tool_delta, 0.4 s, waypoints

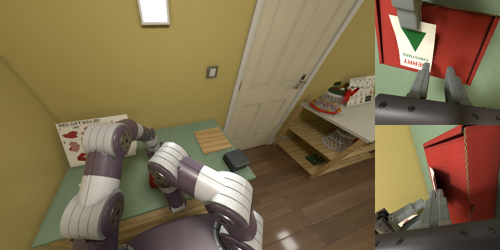R -85 665 370, -20 45 87, 10 89 -44, 0. L -160 647 430, 14 99 5, -96 15 -23, 30. Base. Camera 774, 0 66 75, 100 0 0

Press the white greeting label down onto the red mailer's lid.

R500517500488500500499 L493454538510500500500 B500500500
